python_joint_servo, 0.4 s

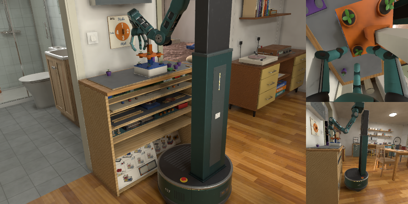R joints -17 24 107 -37 -111 -140, 480 58 1017, -11 -3 -99, -70 71 5, 56, tips 0 -36 153, 31 18 152, -32 18 153. Torso joints 769. Base. Camera -976 1150 1307, 72 -59 -37, -65 -76 -4
arm.servo_j([-0.296, 0.419, 1.862, -0.650, -1.935, -2.440])
arm.gripper.move(0.056)
arm.move_thumb(0.000, -0.036, 0.153)
arm.move_index(0.031, 0.018, 0.152)
arm.move_middle(-0.032, 0.018, 0.153)
torso.move(0.769)
base.move(0.000, 0.000, 0.000)

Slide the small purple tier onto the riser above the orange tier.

arm.servo_j([-0.204, 0.459, 1.926, -0.542, -1.962, -2.184])
